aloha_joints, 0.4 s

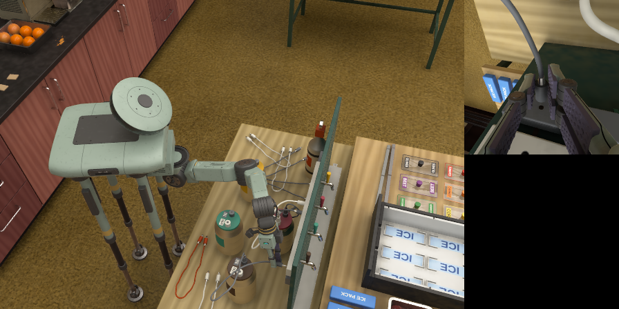R joints 18 108 65 65 91 100 112, 613 -523 321, 15 -33 -93, 34 90 -27, 16. Torso joints 540. Base. Camera 487 -1330 1822, 0 67 -75, 100 -4 -4
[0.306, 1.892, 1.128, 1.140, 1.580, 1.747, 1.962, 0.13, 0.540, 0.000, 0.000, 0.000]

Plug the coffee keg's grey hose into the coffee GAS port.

[0.330, 1.897, 1.140, 1.069, 1.587, 1.742, 2.008, 0.00, 0.540, 0.000, 0.000, 0.000]
